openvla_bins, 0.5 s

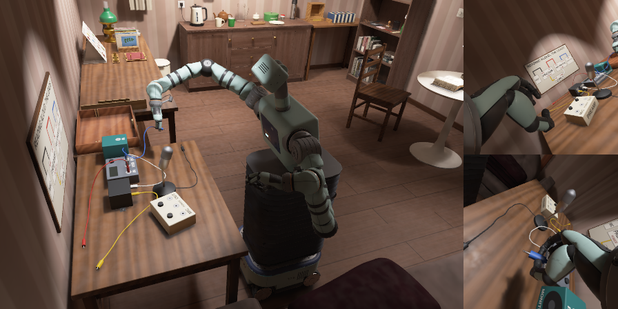R -367 -124 1699, -11 81 57, 19 58 -79, 2, tips 15 28 90, 17 47 91, 5 38 53. L 72 111 1172, -62 46 64, 78 47 42, 15, tips 14 -20 91, 14 -59 92, 5 -37 62. Base. Camera 998, 4 -83 -55

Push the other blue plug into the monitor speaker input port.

94 75 124 113 89 186 0 128 128 128 128 129 128 128 128 128 128 128 128 128 128 128 49 128 128 128 128 128 128 128 128 128 128 128 128
